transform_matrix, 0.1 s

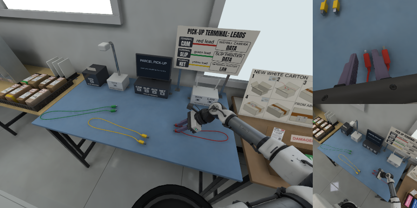R 683 24 46, -9 68 -72, 99 13 0, 28. Base. Camera 249 24 626, 69 21 -69, 29 -96 0
matrix: -0.094 0.991 -0.093 0.683 0.717 0.132 0.684 0.024 0.690 -0.002 -0.723 0.046; gripper: 0.028
base: 0.000 0.000 0.000

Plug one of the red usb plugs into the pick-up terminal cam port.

matrix: -0.096 0.991 -0.088 0.683 0.724 0.130 0.678 0.028 0.683 0.002 -0.730 0.031
